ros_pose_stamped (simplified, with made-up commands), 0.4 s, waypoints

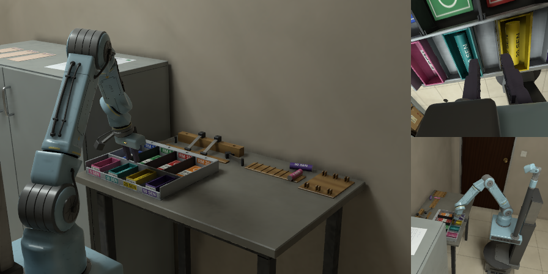R 530 231 85, 22 0 -98, -2 -100 0, 27. Base. Camera -616 -1030 724, 73 60 -32, 63 -78 -1
pose: {position: {x: 0.5302, y: 0.2311, z: 0.0845}, orientation: {x: 0.994, y: -0.009, z: 0.109, w: 0.001}}
gripper: {position: 0.0272}
base: {forward: 0.0000, left: 0.0000, turn_left: 0.000}

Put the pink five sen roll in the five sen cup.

pose: {position: {x: 0.6188, y: 0.1115, z: 0.0880}, orientation: {x: 0.988, y: -0.004, z: 0.157, w: 0.000}}
